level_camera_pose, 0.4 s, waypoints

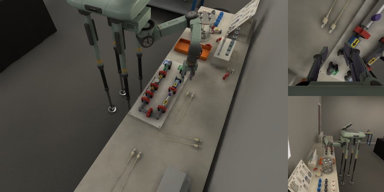R 293 966 858, 0 100 -1, -100 -1 -6, 48. Base. Camera 1080, 0 81 59, 100 1 0
R573741465500600499400499494048 B500500500

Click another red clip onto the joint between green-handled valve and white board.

R610742476500600500407500464048
